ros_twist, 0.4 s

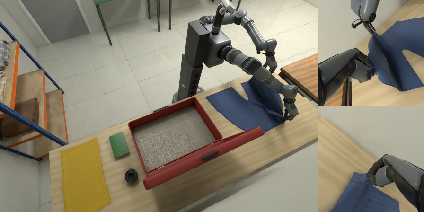R 278 -744 98, -1 1 -100, 4 -100 -1, 0, tips 16 53 118, 24 56 124, 6 58 124, -13 53 121. L 363 -374 169, 0 -1 -100, -4 100 -1, 0, tips 19 -46 120, 25 -63 125, 6 -60 125, -13 -54 121. Base. Camera -763 -944 1172, 16 51 -85, 93 -36 -4

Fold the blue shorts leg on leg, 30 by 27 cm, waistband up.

right_twist: {linear: {x: -0.001, y: 0.000, z: 0.001}, angular: {x: 0.00, y: 0.00, z: 0.00}}
right_gripper: {position: 0.000}
right_thumb: {thumb_x: 0.000, thumb_y: 0.000, thumb_z: 0.000}
right_index: {index_x: 0.000, index_y: 0.000, index_z: 0.000}
right_middle: {middle_x: 0.000, middle_y: 0.000, middle_z: 0.000}
right_ring: {ring_x: 0.000, ring_y: 0.000, ring_z: 0.000}
left_twist: {linear: {x: -0.001, y: 0.000, z: 0.000}, angular: {x: 0.00, y: 0.00, z: 0.00}}
left_gripper: {position: 0.000}
left_thumb: {thumb_x: 0.000, thumb_y: 0.000, thumb_z: 0.000}
left_index: {index_x: 0.000, index_y: 0.000, index_z: 0.000}
left_middle: {middle_x: 0.000, middle_y: 0.000, middle_z: 0.000}
left_ring: {ring_x: 0.000, ring_y: 0.000, ring_z: 0.000}
cmd_vel: {linear: {x: -0.271, y: 0.000}, angular: {z: -0.002}}
